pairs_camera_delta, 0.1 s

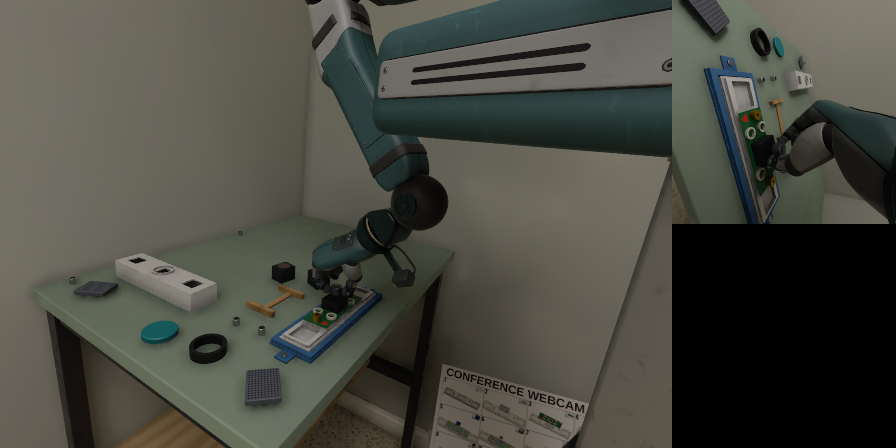R -1 116 609, 0 72 69, -98 -13 14, 9, tips 15 29 125, 15 64 125, 6 43 74. Base. Camera 1133, 8 -96 -26

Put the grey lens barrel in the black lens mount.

position x=-1 y=-1 z=+2 rotation rx=-16.3 ry=+15.3 rz=+9.6 grip=-9 thumb thumb_x=+1 thumb_y=+7 thumb_z=-1 index index_x=+1 index_y=-6 index_z=-1 middle middle_x=+0 middle_y=+0 middle_z=-3 | base forward=+0 left=+0 turn_left=+0.0
